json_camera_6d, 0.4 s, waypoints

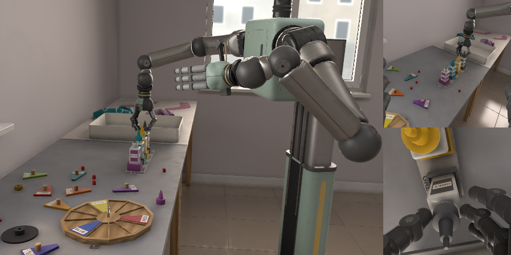R -232 -3 1944, -4 97 24, -98 -8 17, 31, tips 0 -26 144, 23 32 147, 0 22 150, -23 32 146. L 28 -145 1155, -50 -6 86, 86 -12 50, 126, tips 0 76 145, 23 -74 147, 0 -74 147, -23 -74 147. Base. Camera 585, 4 -97 -23
{"right": {"position": [-0.232, -0.003, 1.944], "rotation": [-0.189, 0.225, -0.956, -0.981, -0.084, 0.174], "gripper": 0.031, "thumb": [0.000, -0.026, 0.144], "index": [0.023, 0.032, 0.147], "middle": [0.000, 0.022, 0.150], "ring": [-0.023, 0.032, 0.146]}, "left": {"position": [0.028, -0.145, 1.155], "rotation": [-0.078, -0.991, -0.109, 0.860, -0.122, 0.495], "gripper": 0.126, "thumb": [0.000, 0.076, 0.145], "index": [0.023, -0.074, 0.147], "middle": [0.000, -0.074, 0.147], "ring": [-0.023, -0.074, 0.147]}, "base": [0.000, 0.000, 0.000]}

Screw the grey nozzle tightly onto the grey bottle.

{"right": {"position": [-0.231, -0.002, 1.944], "rotation": [0.617, 0.209, -0.759, -0.786, 0.109, -0.608], "gripper": 0.042, "thumb": [0.000, -0.032, 0.145], "index": [0.023, 0.033, 0.147], "middle": [0.000, 0.029, 0.147], "ring": [-0.023, 0.033, 0.146]}, "left": {"position": [0.028, -0.144, 1.155], "rotation": [-0.077, -0.991, -0.110, 0.860, -0.121, 0.495], "gripper": 0.126, "thumb": [0.000, 0.076, 0.145], "index": [0.023, -0.074, 0.147], "middle": [0.000, -0.074, 0.147], "ring": [-0.023, -0.074, 0.147]}, "base": [0.000, 0.000, 0.000]}
